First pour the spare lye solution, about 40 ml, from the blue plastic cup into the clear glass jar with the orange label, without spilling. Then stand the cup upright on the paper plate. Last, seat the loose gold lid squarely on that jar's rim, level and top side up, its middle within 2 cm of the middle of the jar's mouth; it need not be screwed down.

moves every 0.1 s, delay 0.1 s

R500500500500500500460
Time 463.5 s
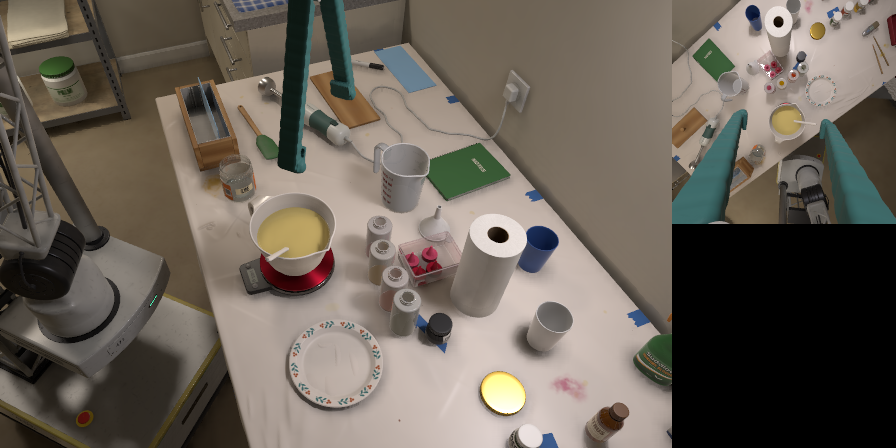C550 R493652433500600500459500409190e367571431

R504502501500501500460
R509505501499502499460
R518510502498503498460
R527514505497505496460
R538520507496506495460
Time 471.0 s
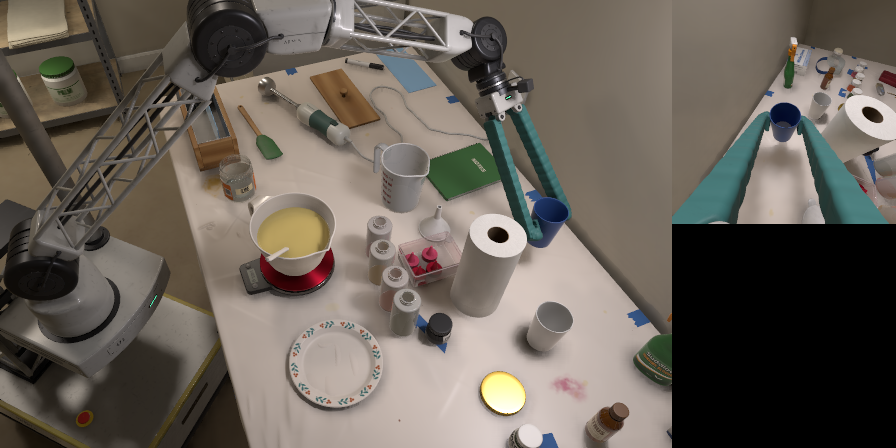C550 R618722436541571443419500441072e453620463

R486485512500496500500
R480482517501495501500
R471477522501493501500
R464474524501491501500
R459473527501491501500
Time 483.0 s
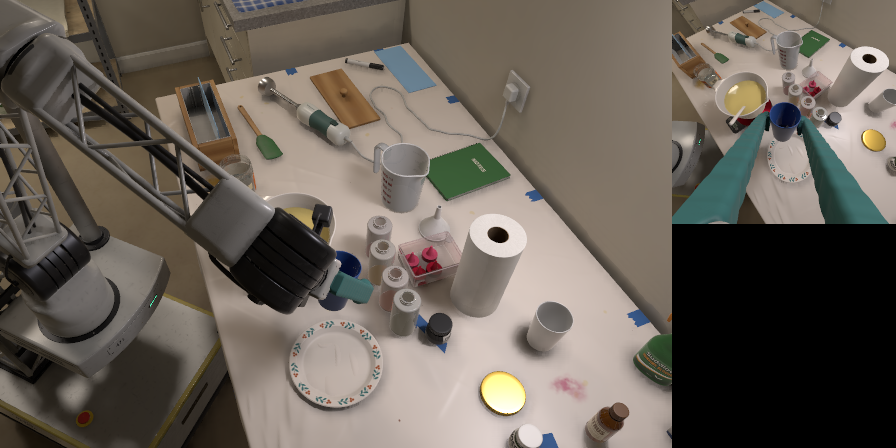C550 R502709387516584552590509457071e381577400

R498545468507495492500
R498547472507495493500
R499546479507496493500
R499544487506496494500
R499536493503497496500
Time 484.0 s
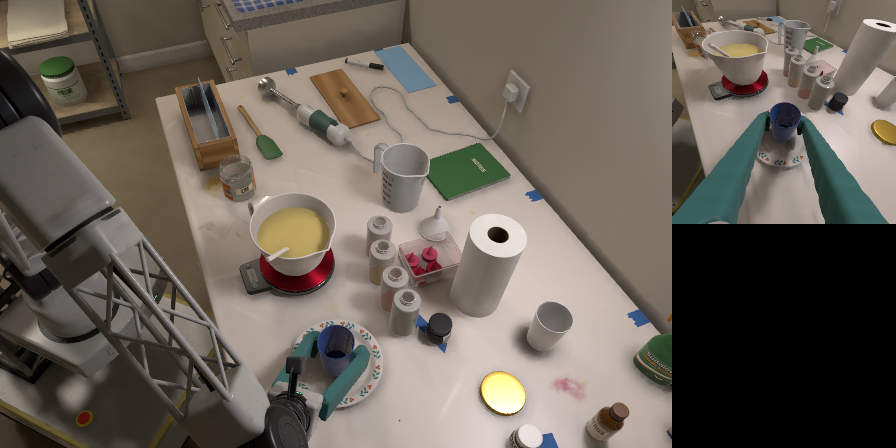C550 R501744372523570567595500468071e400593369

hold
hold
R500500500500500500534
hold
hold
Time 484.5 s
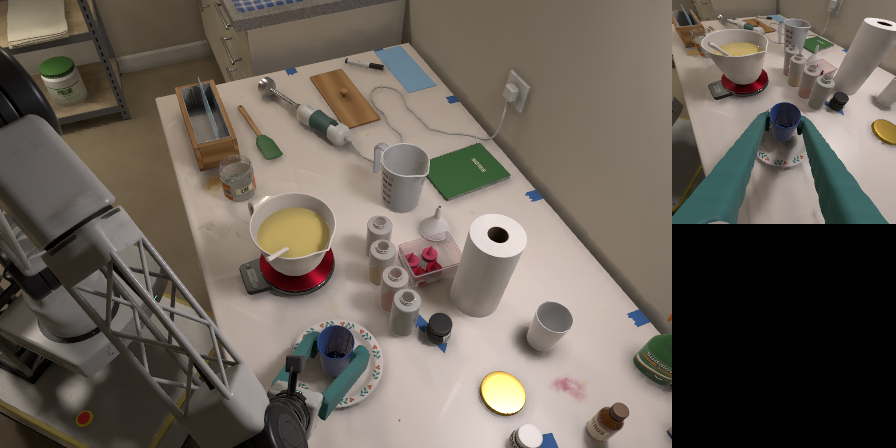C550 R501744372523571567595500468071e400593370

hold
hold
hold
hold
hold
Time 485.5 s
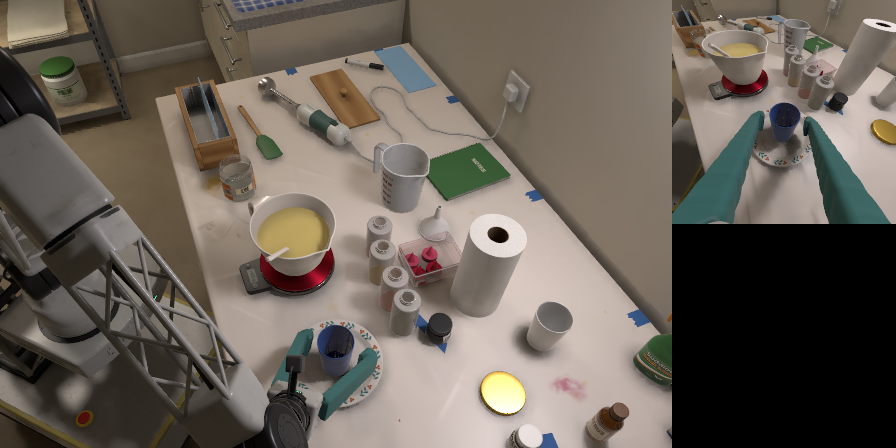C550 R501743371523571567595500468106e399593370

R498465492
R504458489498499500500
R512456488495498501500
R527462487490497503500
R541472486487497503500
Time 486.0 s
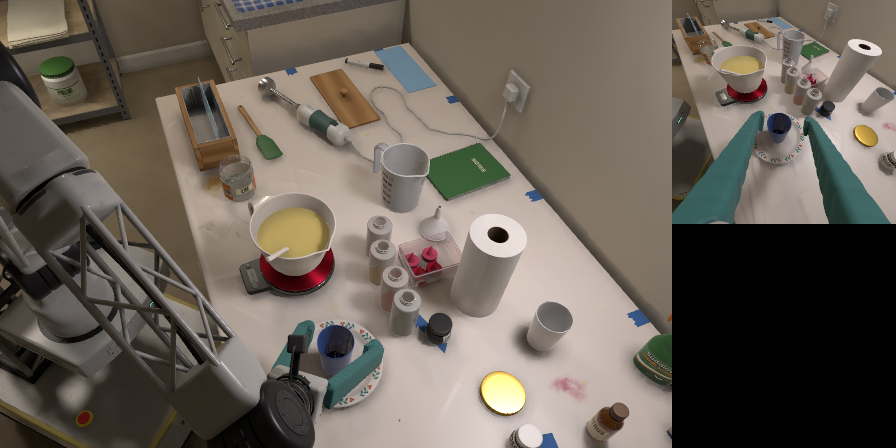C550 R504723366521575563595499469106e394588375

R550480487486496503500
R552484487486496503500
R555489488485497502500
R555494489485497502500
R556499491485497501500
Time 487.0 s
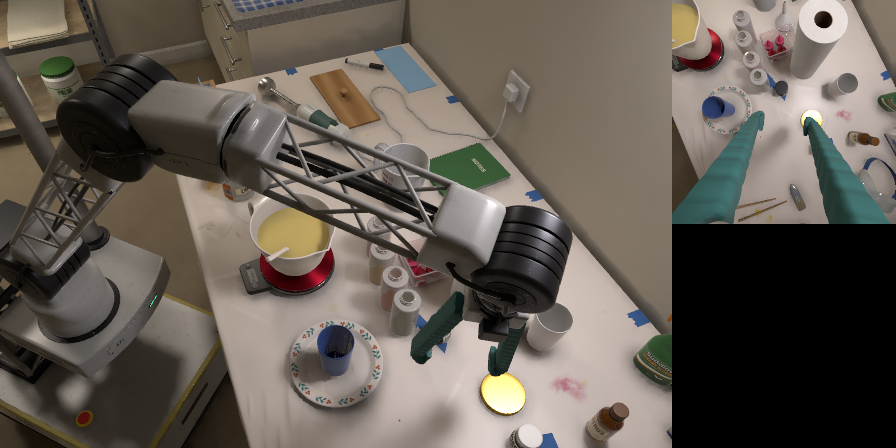C550 R558718355504598517598499482106e433607386

R550530496485498502500
R547531496485498502500
R539533496487498501500
R530531496489498500500
R518525497491499500500
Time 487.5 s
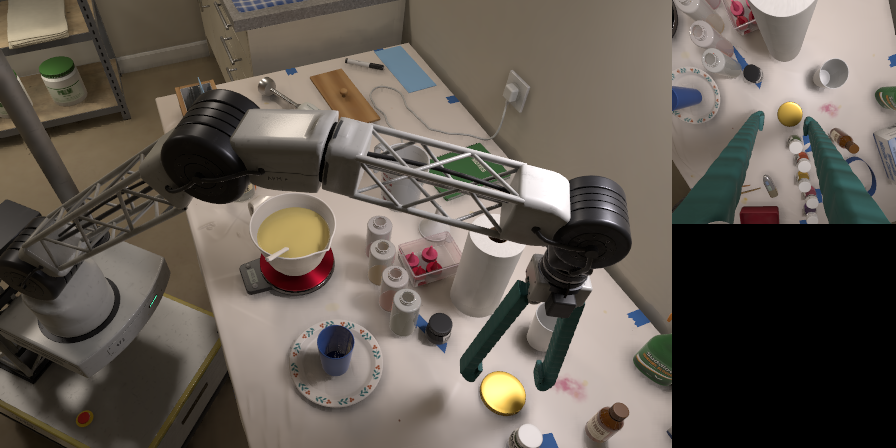C550 R581733353498600494599501487106e458626394

R508519499494499500500
R502509499
R500504499499500499500
hold
hold
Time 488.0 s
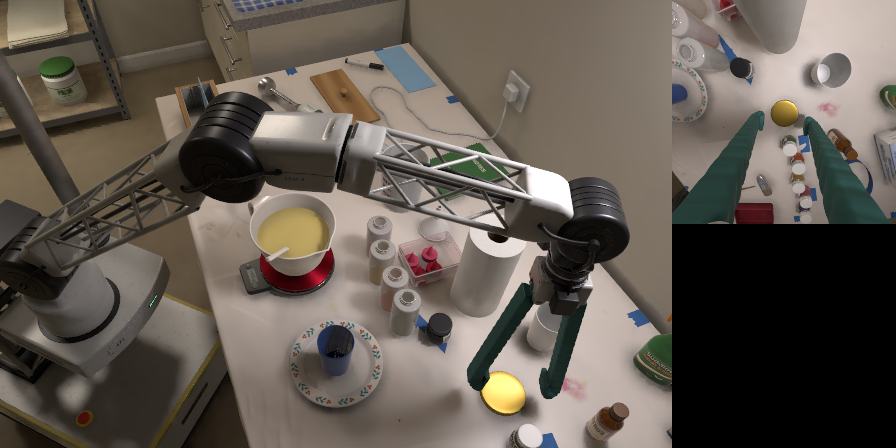C550 R585740353498599487599500488106e462630398

hold
hold
hold
R499506500
R499513500
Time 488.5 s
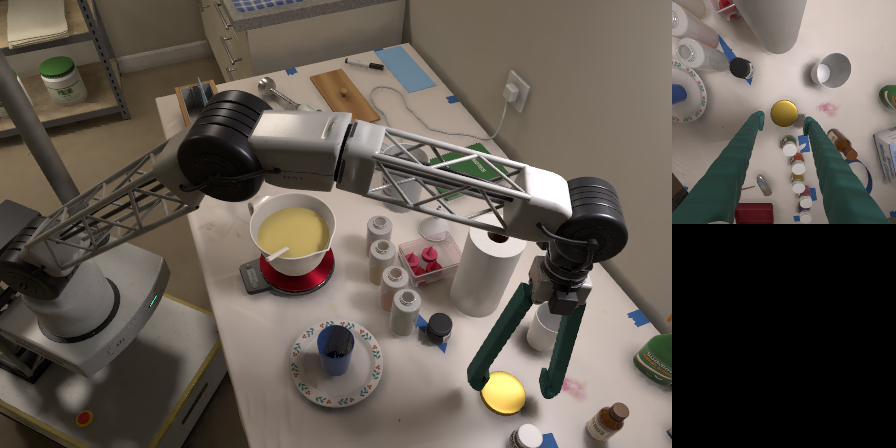C550 R585740353498599487599500488106e462629398

R499522500499500500500
R500527500
R500526500
R500520500
R500514501
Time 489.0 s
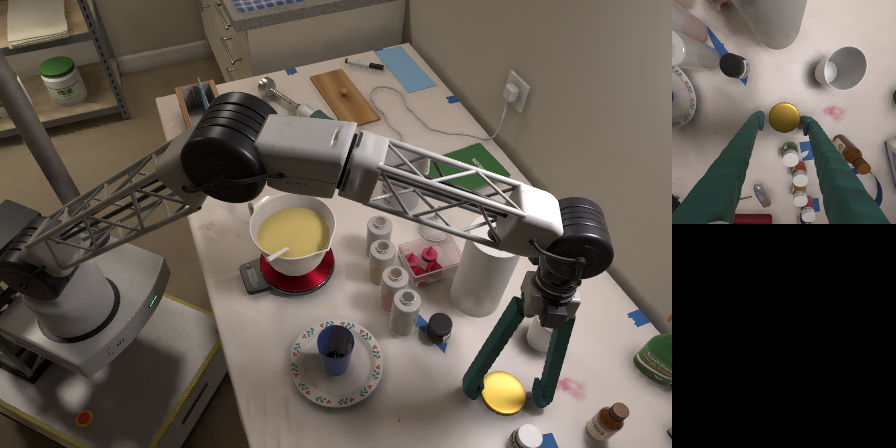C550 R585752353498599486599500488106e463630398

R500510500
hold
R499502500
hold
hold
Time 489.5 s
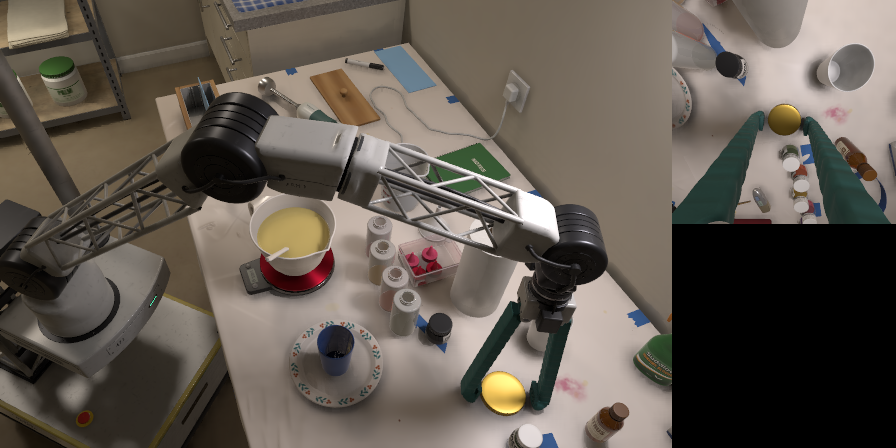C550 R585755353498599486599500488106e463630398

R500502500500500500490
R500502500500500500490
R500502500500500500490
hold
R501503500500500500479
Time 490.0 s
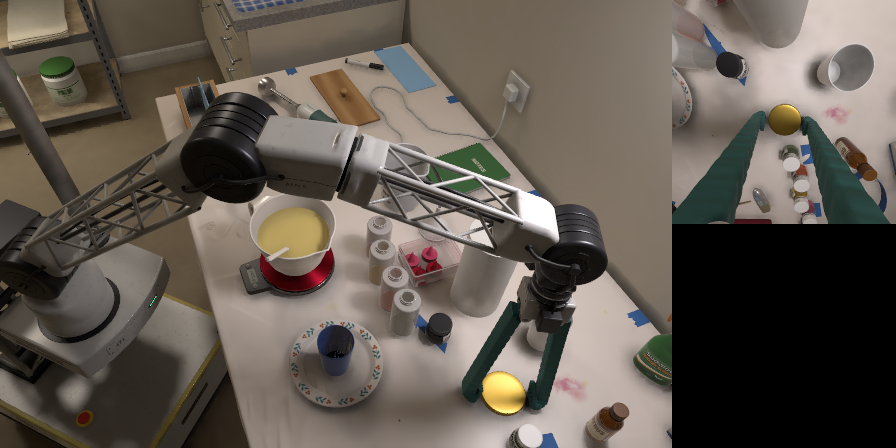C550 R584755353498599486599500488095e463630398

hold
hold
hold
hold
hold
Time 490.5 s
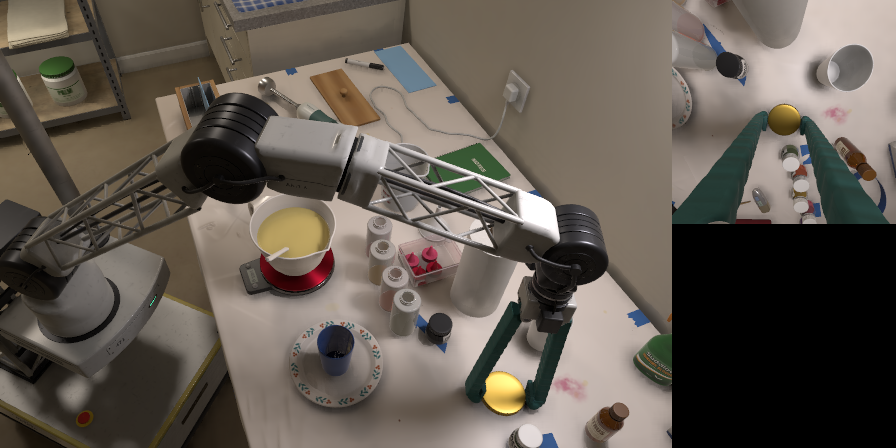C550 R585754353498599486599500488087e463631398

hold
hold
R500501499
R500497499
R500490500
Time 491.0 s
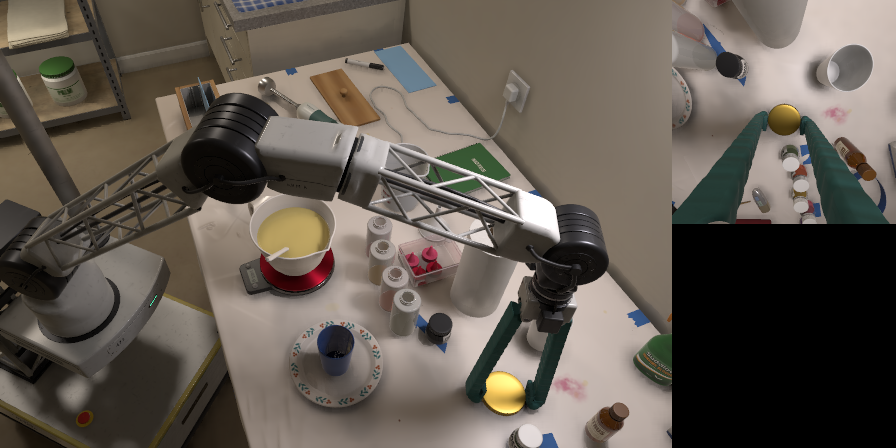C550 R585754353498599486599500488086e463631398

R500480500
R500475500
R500474500
R499478500
R500483500
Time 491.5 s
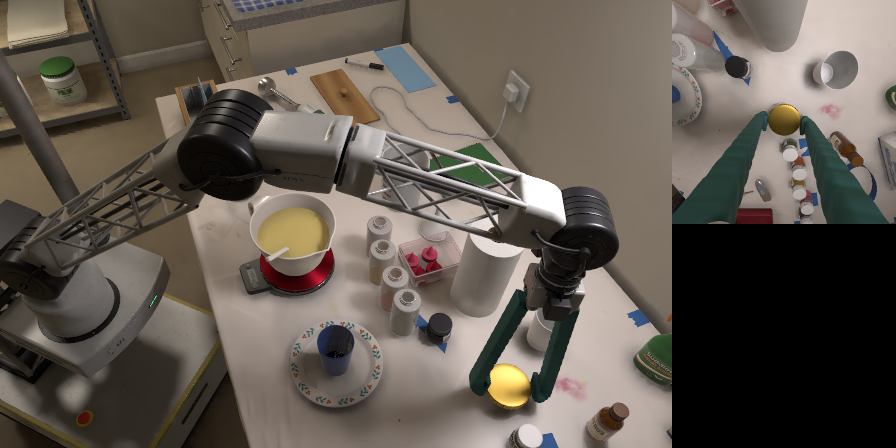C550 R585744353499599486599500488086e462629398

R500491500
R500496500
hold
hold
R498494502500502500500
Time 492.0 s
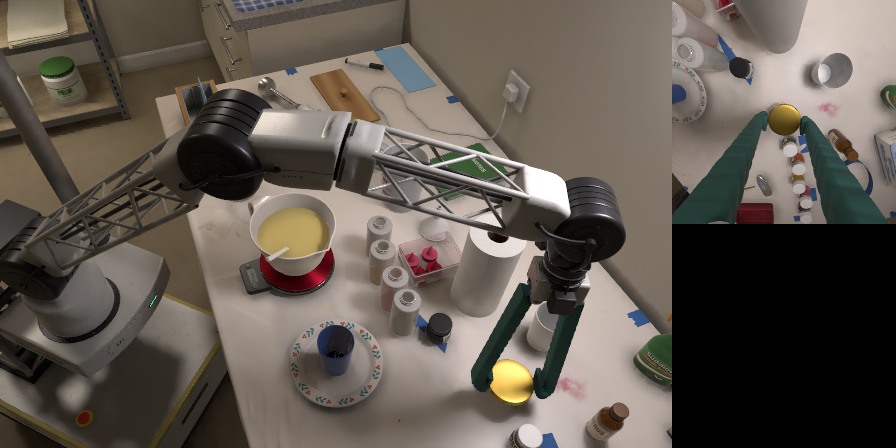C550 R585740353498599486599500488086e462629398

R494487504500505500500
R487476507500508500500
R480470511500511500500
R473465518500514500500
R467464524501516501500
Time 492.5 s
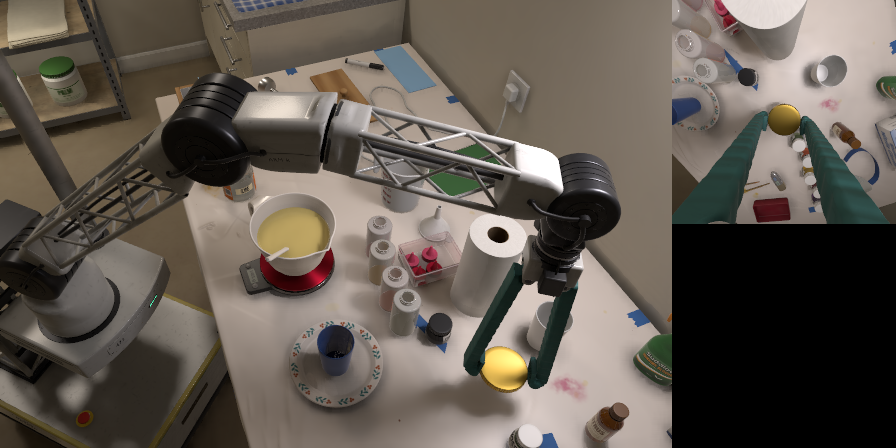C550 R578730356497599486597499474086e457624400

R464465529501517501500
R464469532501517501500
R464473536501518502500
R465475538501518502500
R465478540501517502500
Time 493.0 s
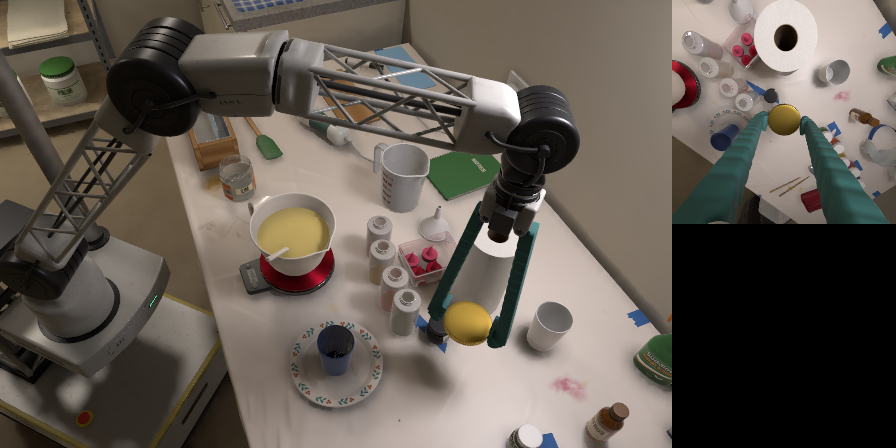C550 R560714373494599487584498446086e441607409

R466479542501517501500
R467482544502517501500
R467483544502517501500
R467486545502517502500
R467487546502517502500
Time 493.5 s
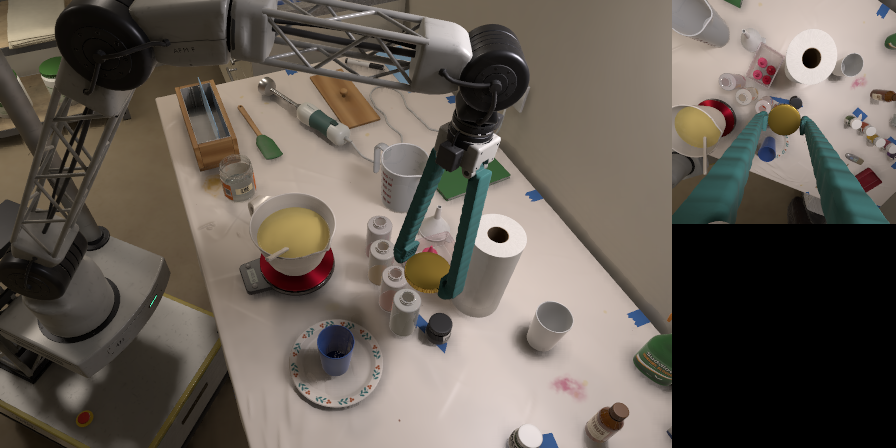C550 R542704395491599490563498423086e425595419

R467489547502517502500
R467489547502517501500
R468491547502517501500
R468492547502517501500
R468494547502517501500
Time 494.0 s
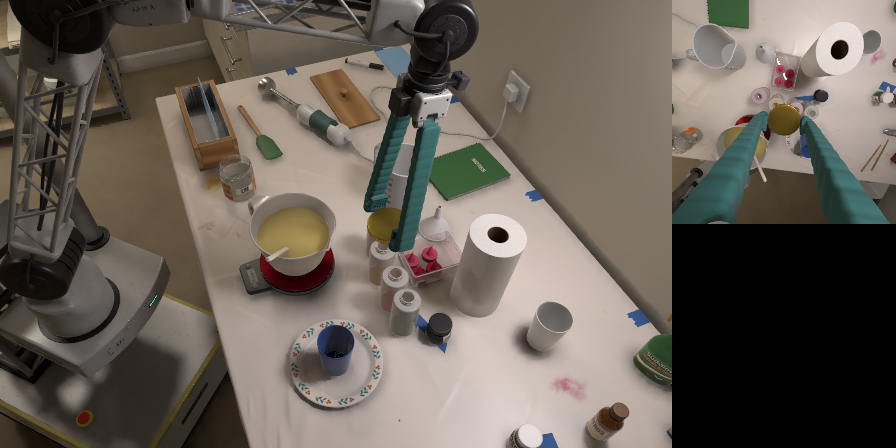C550 R525698420488599493537498407086e410586428

R468495548502517501500
R468497548502517501500
R468498548502517501500
R467500548502517501500
R466501547503517501500
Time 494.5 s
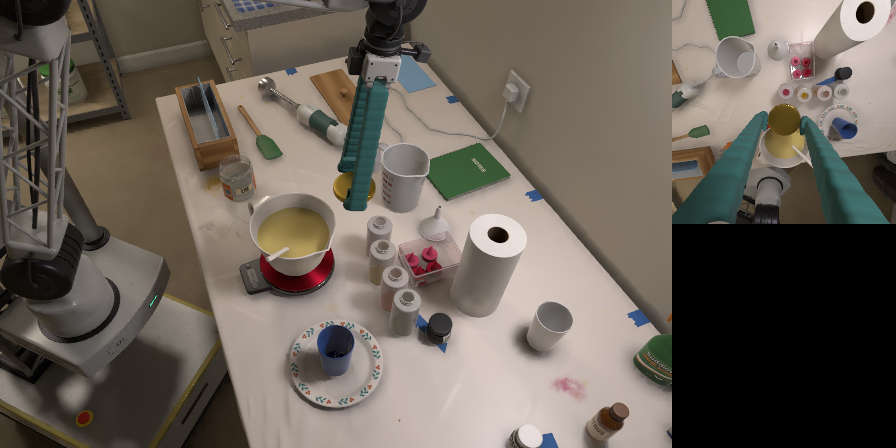C550 R507697445487599497507498400086e395579436

R466503546503517501500
R466505546502517501500
R465508545502517501500
R463510544502517501500
R463514541503517500500
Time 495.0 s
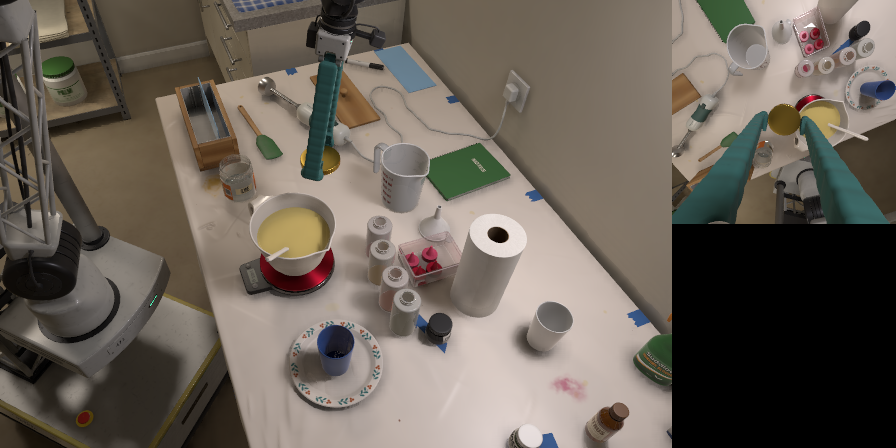C550 R489700468487599501476498403086e380575440

R462518538503517500500
R460523533503517500500
R459527527502516501500
R464529517502515501500
R470528508502513501500
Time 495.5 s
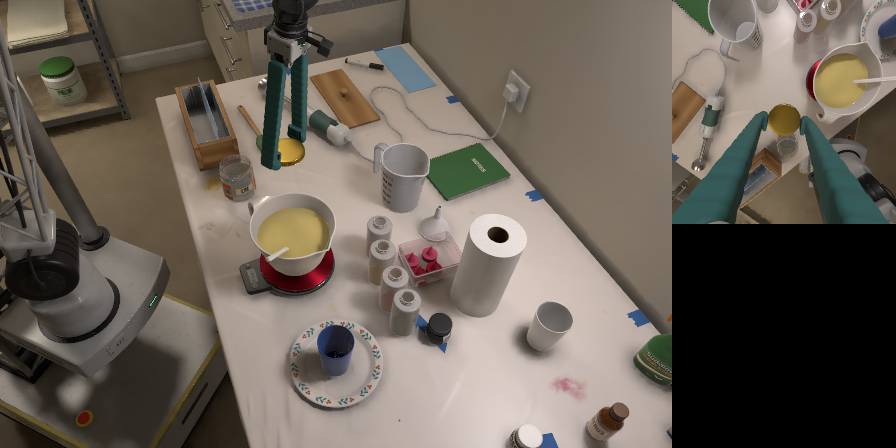C550 R468711486489599505448499414086e364571441

R478521503502509501500
R486514501501506500500
R494507501
hold
R500500500
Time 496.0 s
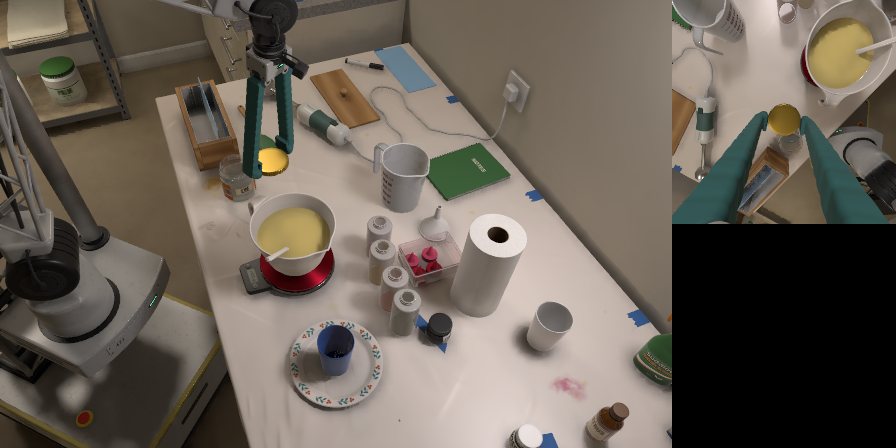C550 R460720487489599508438500422086e357570439

hold
hold
hold
hold
R495500502
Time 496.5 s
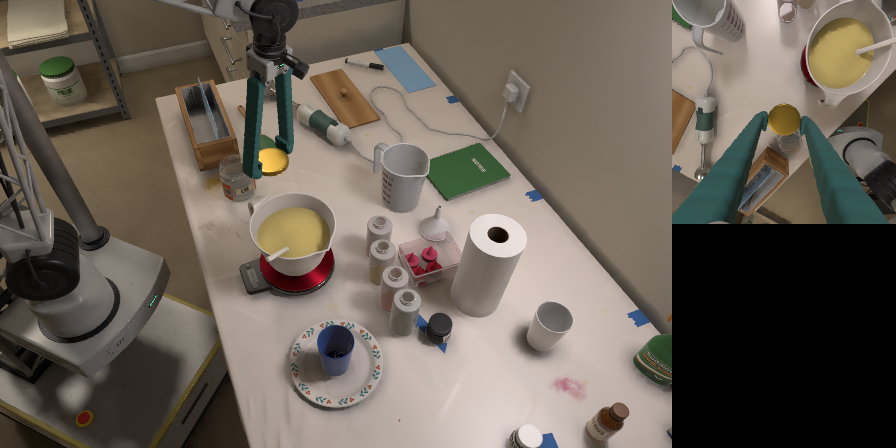C550 R460720487489599508438500421086e357570439

R489501504
R481502507
R473503509
R465504513
R460504515
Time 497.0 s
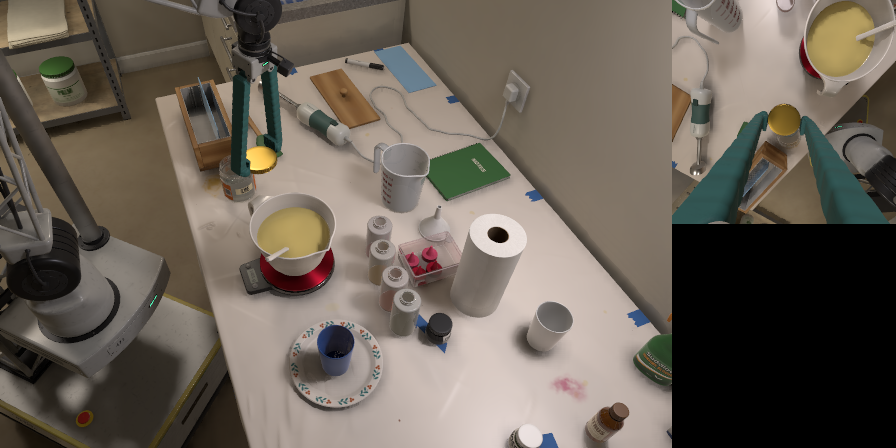C550 R450721490490599508438500421086e352569438

R462508514
R468511511
R481515506
R492515502
R499513500
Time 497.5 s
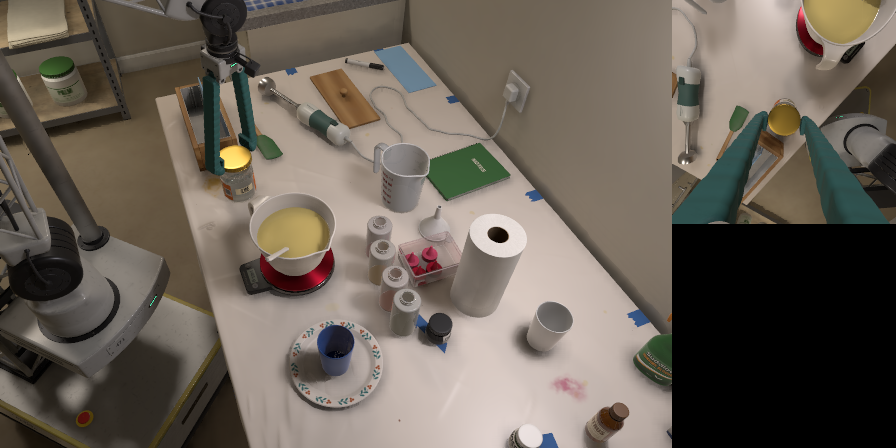C550 R435726496490599508438500421086e341568435

R500510500
R500508500
R500507500
R500504500
hold
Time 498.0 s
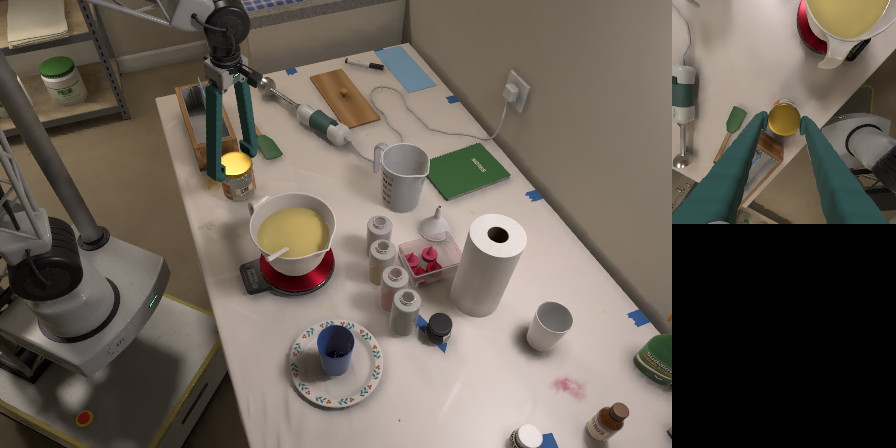C550 R435731496489599508438500421086e344568436

hold
R500501500500500500520
hold
hold
hold
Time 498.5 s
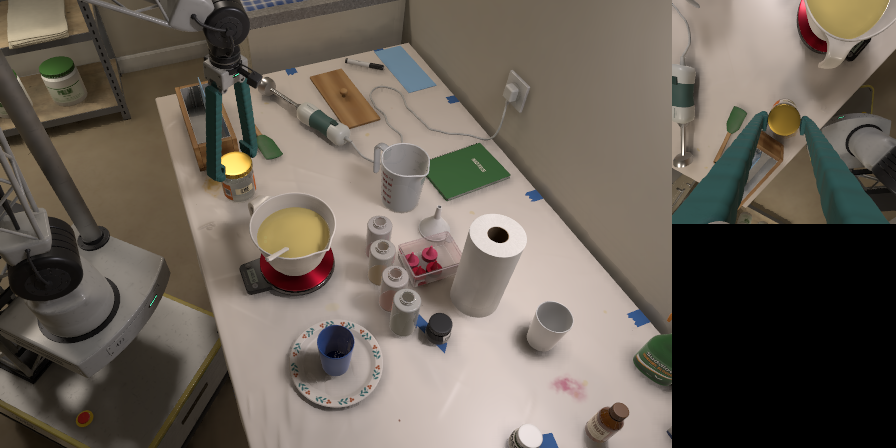C550 R435731496489599509438500421086e344568436

hold
hold
hold
hold
R500497500
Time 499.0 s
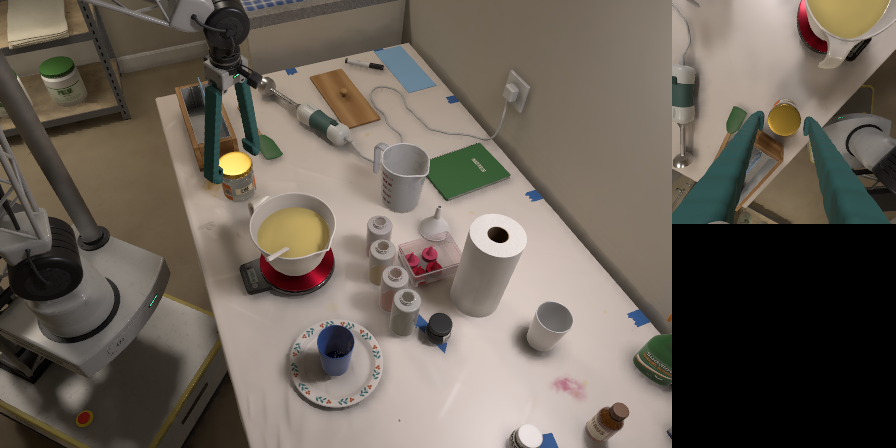C550 R435731496489599508438500421106e344568436

R500492500
R500483500
R500474500
R499465500
R500457500
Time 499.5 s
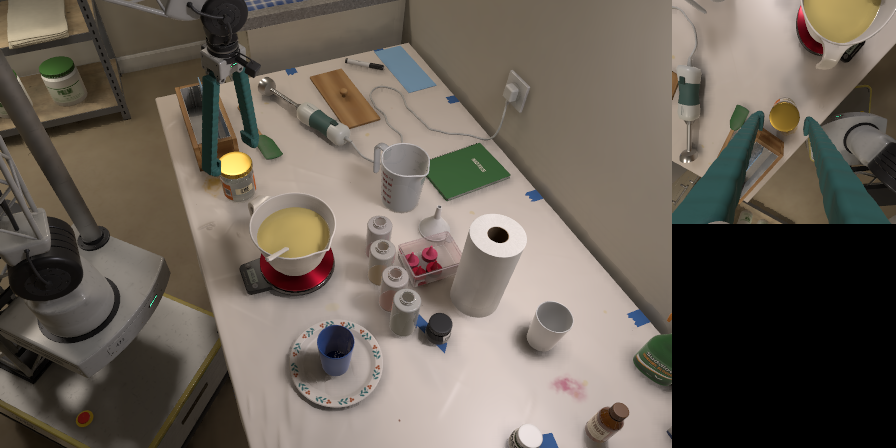C550 R435723496490599509438500421106e341568435

R500457500
R500461500
R500470500
R500479500
R500488500
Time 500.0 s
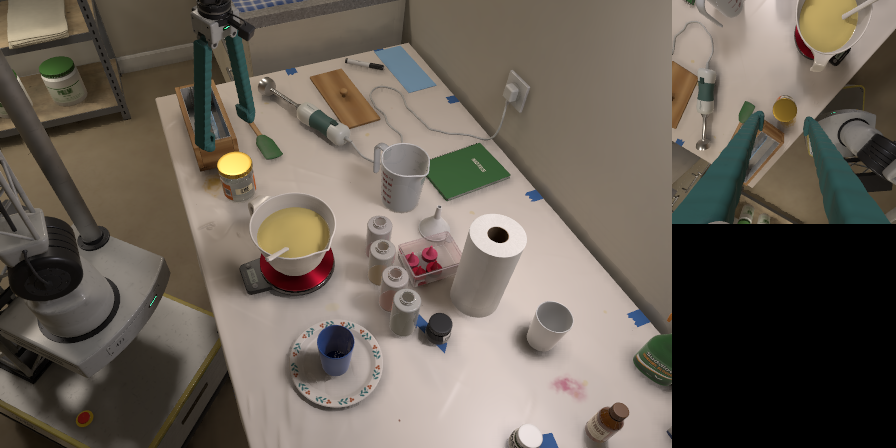C550 R435703496490599509438501421106e334568432

hold
hold
hold
hold
hold
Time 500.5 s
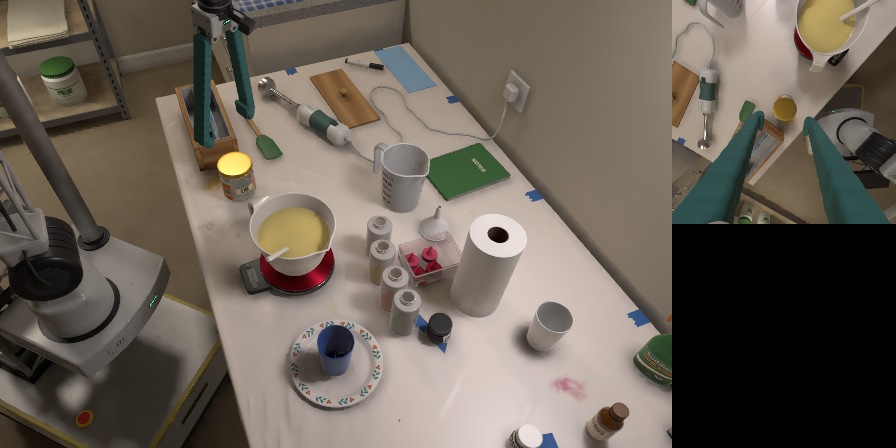C550 R435701496489599508438500421106e334568432

hold
hold
hold
hold
hold
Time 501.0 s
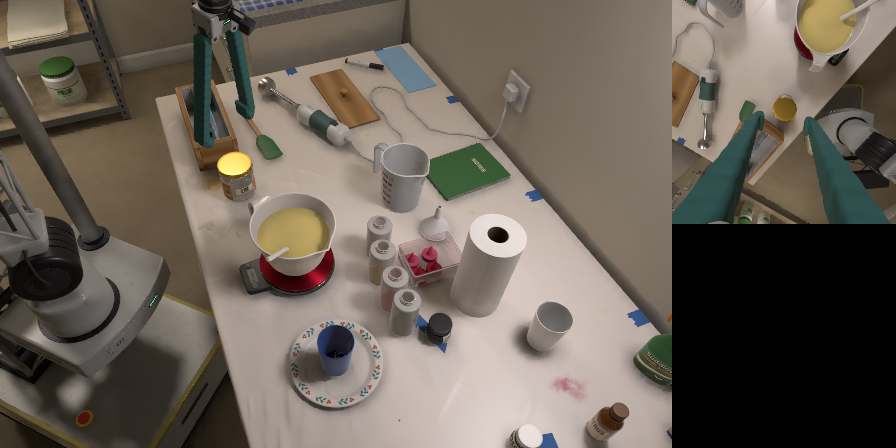C550 R435701496489599508438500421106e334568432

hold
hold
hold
hold
hold
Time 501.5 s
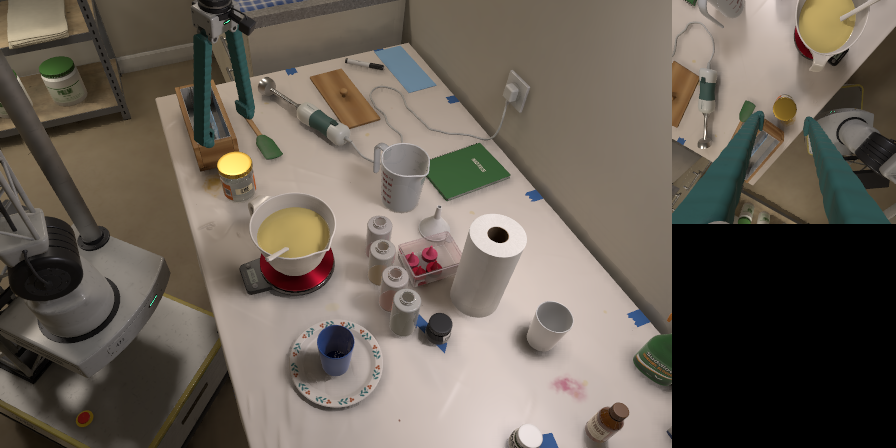C550 R435701496489599508438500421106e334568432

done
